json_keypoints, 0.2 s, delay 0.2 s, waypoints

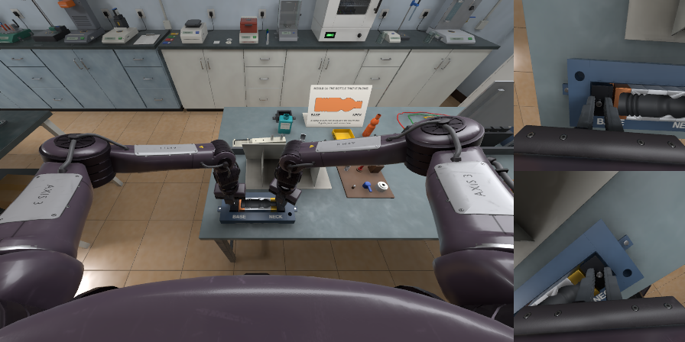R 448 -104 69, 0 0 -100, -55 -83 0, 15. L 449 97 69, 1 0 -100, -3 -100 0, 15. Base. Head 0 53. Camera 131 0 719, 59 0 -80, 0 -100 0
{"right": {"points": [448.1, -103.9, 188.9, 457.7, -89.3, 68.9, 438.6, -118.4, 68.9]}, "left": {"points": [447.7, 97.0, 188.7, 448.0, 79.6, 68.7, 449.1, 114.2, 68.7]}, "base": [0.0, 0.0, 0.000], "head": [-0.001, 0.930]}

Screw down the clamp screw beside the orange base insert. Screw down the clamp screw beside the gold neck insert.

{"right": {"points": [448.2, -104.0, 189.0, 443.6, -87.2, 69.0, 452.0, -121.0, 69.0]}, "left": {"points": [448.4, 97.0, 188.8, 461.3, 85.4, 68.8, 436.4, 109.4, 68.8]}, "base": [0.0, -0.1, 0.000], "head": [-0.003, 0.930]}
